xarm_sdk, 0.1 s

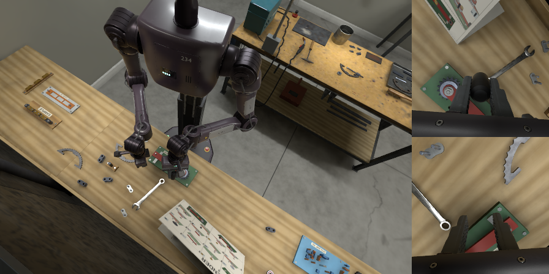R 373 -101 931, 1 1 -100, -82 -57 -2, 34. L 413 82 1034, 33 1 -95, 44 -89 14, 23. Base. Camera 623 194 1967, -43 -3 -90, -30 95 11
right.set_servo_cartesian([373.2, -101.3, 931.0, -178.9, 0.1, -55.1])
right.set_gripper_position(264)
left.set_servo_cartesian([412.7, 82.2, 1034.0, 171.5, -17.1, 28.7])
left.set_gripper_position(181)
base.move(0.0, 0.0, 0.0)

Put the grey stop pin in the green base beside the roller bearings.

right.set_servo_cartesian([390.0, -158.6, 930.6, -178.9, -0.4, -49.5])
left.set_servo_cartesian([382.6, 40.2, 1004.1, 175.2, -13.1, 20.7])
left.set_gripper_position(115)
base.move(0.2, -0.1, 0.0)
